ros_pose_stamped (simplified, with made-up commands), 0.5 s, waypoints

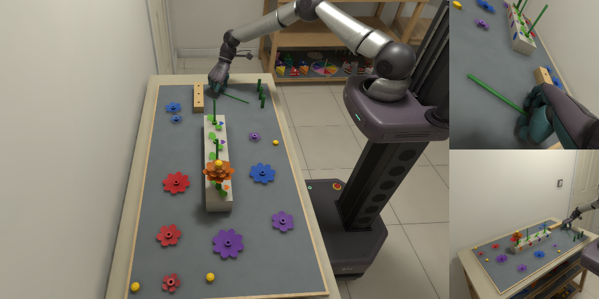R 574 -322 10, 0 0 -100, 56 83 0, 9, tips 17 30 107, 18 64 108, 6 43 74, -10 40 66, -21 39 60. Base. Camera 646 812 819, -6 -69 -72, -100 6 2
pose: {position: {x: 0.5741, y: -0.3216, z: 0.0099}, orientation: {x: 0.291, y: 0.957, z: 0.001, w: 0.000}}
gripper: {position: 0.0090}
thumb: {thumb_x: 0.0174, thumb_y: 0.0299, thumb_z: 0.1066}
index: {index_x: 0.0178, index_y: 0.0645, index_z: 0.1076}
middle: {middle_x: 0.0061, middle_y: 0.0433, middle_z: 0.0743}
ring: {ring_x: -0.0097, ring_y: 0.0403, ring_z: 0.0660}
little: {little_x: -0.0215, little_y: 0.0387, little_z: 0.0595}
base: {forward: 0.0000, left: 0.0000, turn_left: 0.000}

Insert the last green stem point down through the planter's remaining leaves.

pose: {position: {x: 0.5748, y: -0.3211, z: 0.0045}, orientation: {x: 0.291, y: 0.957, z: 0.001, w: 0.000}}
gripper: {position: 0.0083}
index: {index_x: 0.0169, index_y: 0.0633, index_z: 0.1084}
middle: {middle_x: 0.0065, middle_y: 0.0432, middle_z: 0.0744}
ring: {ring_x: -0.0097, ring_y: 0.0403, ring_z: 0.0661}
little: {little_x: -0.0213, little_y: 0.0387, little_z: 0.0596}
base: {forward: -0.0001, left: 0.0001, turn_left: 0.000}
